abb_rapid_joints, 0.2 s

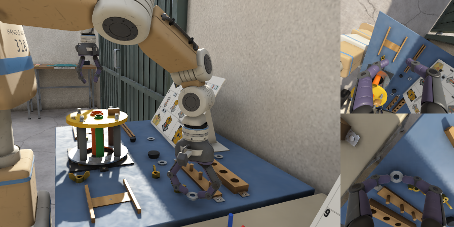R joints 91 30 -126 66 -56 13 -1, 463 -352 20, 1 0 -100, -66 75 -1, 23, tips 0 -22 130, 0 18 131. L joints 129 47 -118 130 -74 20 20, 307 300 221, 0 0 -100, 86 50 0, 38, tips 0 28 146, 0 -27 146. Torso joints 548. Base. Camera 182 -869 367, 38 89 -24, 92 -38 3
T_ROB_R: MoveAbsJ [90.8,29.8,-126.2,66.3,-55.9,13.4,-0.6], vmax, fine, tool0;
T_ROB_R: g_MoveTo 23.2;
T_ROB_R: Set_thumb [0.0,-21.9,130.4];
T_ROB_R: Set_index [0.0,17.9,130.7];
T_ROB_L: MoveAbsJ [128.8,46.7,-118.3,130.5,-74.3,19.6,20.2], vmax, fine, tool0;
T_ROB_L: g_MoveTo 37.8;
T_ROB_L: Set_thumb [0.0,27.6,145.7];
T_ROB_L: Set_index [0.0,-26.8,146.2];
Set_torso [548.1];
Set_base [0.0,0.0,0.0];

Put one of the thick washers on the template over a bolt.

T_ROB_R: MoveAbsJ [92.5,30.4,-126.0,67.8,-57.2,13.6,-0.7], vmax, fine, tool0;
T_ROB_R: g_MoveTo 8.8;
T_ROB_R: Set_thumb [0.0,-16.1,127.8];
T_ROB_R: Set_index [0.0,8.9,126.7];
T_ROB_L: g_MoveTo 38.0;
T_ROB_L: Set_thumb [0.0,27.7,145.7];
T_ROB_L: Set_index [0.0,-26.9,146.2];
Set_base [0.2,0.0,0.0];
